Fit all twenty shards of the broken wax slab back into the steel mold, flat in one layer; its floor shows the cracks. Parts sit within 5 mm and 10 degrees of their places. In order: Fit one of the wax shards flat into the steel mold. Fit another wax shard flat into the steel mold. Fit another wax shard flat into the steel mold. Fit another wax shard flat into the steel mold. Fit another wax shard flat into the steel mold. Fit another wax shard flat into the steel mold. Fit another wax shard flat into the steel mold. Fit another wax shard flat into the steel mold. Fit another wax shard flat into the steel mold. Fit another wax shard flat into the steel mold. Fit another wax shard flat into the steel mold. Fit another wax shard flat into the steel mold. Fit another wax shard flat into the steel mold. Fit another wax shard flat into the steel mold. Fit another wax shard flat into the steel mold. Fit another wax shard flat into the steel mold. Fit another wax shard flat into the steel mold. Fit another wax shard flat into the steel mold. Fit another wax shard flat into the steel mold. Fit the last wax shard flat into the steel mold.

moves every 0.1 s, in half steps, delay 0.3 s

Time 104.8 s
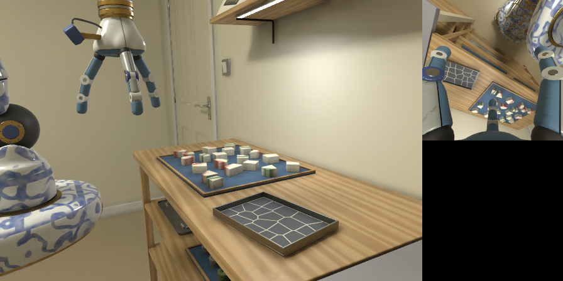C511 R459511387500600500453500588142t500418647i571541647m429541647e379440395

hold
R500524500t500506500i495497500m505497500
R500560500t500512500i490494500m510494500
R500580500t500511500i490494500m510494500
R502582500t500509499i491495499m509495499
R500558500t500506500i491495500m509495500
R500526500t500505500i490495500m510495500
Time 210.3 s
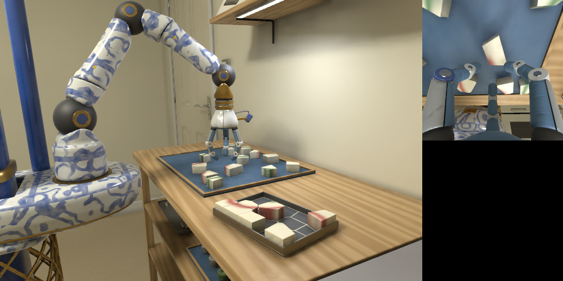C511 R509562486498600500488499401045t500470647i526515647m474515647e443453484

R518500629502480498500
R517502627502480498500
R519504627502480498500
R518508629500480498500
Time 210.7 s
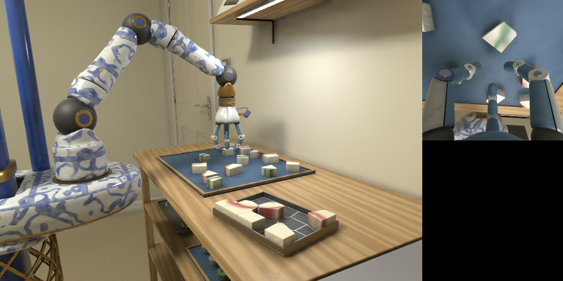C511 R513562513498600500502500400045t500470647i526515647m474515647e445460495

R518512629500480498500
R519514625502480498500
R517512613502482498500
R513510587502486498500
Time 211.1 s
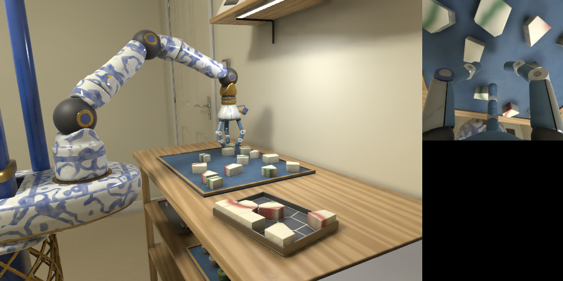C511 R516563540498600499517500401045t500470647i526515647m474515647e449472506

R509508559502492498500
R506504528
hold
R502498500502500500500
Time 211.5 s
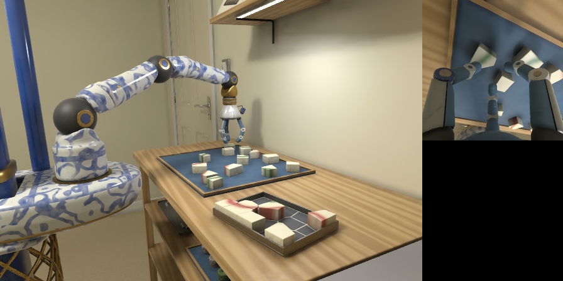C511 R519565563499600499529499404045t500470647i526515647m474515647e456492515

hold
hold
R500506502
R498512506
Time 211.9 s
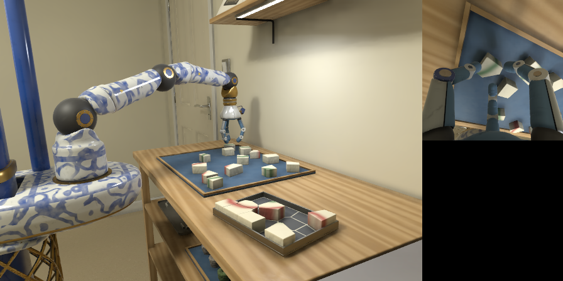C511 R520566567499600500530500405045t500470647i526515647m474515647e458497515

R498526506502500500500
R500534504
R500526500
hold
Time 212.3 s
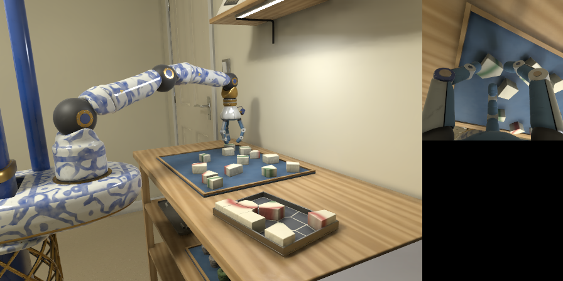C511 R520567568499600500530500405045t500470647i526515647m474515647e458498516

hold
hold
hold
hold
